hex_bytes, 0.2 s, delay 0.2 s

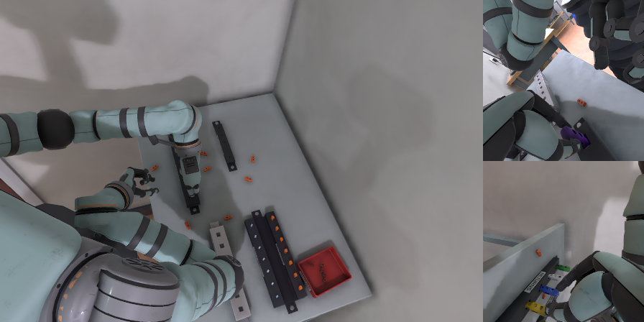R -157 763 393, 66 71 27, -38 0 93, 10, tips 12 23 105, 13 55 105, 6 36 62. L -64 808 405, 1 100 -2, -33 2 94, 6, tips 13 -26 104, 13 -52 106, 6 -37 53. Base. Camera 865, 7 85 53, 100 -9 0

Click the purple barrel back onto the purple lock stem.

7D882B7917A07EF7B6DF480080080080080080080080080080A808728800800800C507FF83D8007FF7A87F480080D835800800800
